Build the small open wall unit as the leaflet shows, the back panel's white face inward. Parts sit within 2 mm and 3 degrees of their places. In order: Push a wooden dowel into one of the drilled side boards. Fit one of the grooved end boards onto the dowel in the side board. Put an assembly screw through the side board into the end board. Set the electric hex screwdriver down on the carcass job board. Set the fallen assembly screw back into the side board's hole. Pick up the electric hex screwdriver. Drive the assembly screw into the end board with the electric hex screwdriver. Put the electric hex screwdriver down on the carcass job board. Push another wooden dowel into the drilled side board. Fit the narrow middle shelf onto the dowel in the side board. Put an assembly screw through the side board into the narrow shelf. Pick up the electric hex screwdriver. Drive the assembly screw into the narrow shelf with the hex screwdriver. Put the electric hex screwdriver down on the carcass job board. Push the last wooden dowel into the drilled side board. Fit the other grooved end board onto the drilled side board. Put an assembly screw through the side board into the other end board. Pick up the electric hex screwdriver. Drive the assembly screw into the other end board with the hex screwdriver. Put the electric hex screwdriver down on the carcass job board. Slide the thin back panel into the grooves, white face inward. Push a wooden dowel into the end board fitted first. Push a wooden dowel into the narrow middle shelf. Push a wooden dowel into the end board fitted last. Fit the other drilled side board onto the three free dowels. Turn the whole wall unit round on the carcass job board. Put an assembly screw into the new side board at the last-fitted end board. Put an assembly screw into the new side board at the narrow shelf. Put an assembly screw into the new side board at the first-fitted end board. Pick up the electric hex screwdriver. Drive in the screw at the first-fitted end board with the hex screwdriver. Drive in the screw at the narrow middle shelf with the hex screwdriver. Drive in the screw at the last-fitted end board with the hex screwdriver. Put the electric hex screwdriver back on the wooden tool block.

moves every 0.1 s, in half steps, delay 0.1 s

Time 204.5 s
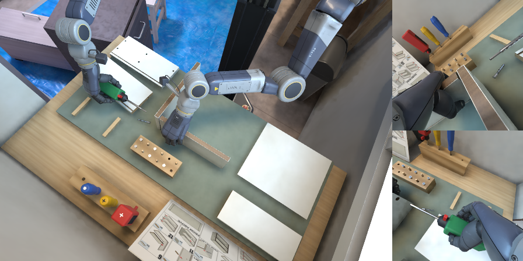C570 R437684351548586518454542421037t515521624i520572625m504572625r488572622l472571609e433616441 L489696318503600504556495582009t516469623i522445624m504445623r488445621l473446609e579654349

hold
hold
R496502500
hold
hold
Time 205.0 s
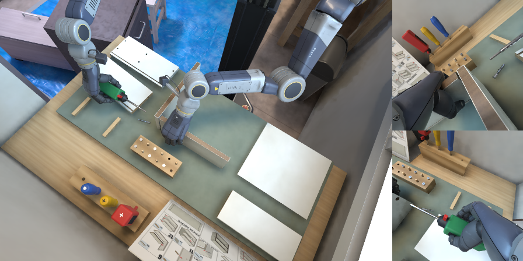C570 R436684351548586518454542421037t516521624i520572625m504572625r488572622l472571609e433616441 L489696318503600504556495582009t516469623i522445624m504445623r488445621l473446609e579654349

hold
R487500500496498503500 L501520503
R473498499490498506500 L501518503
R457498500482498513500 L501516503
R443498501475496516500t500528492i500484496r500497500l501498499 L501512503
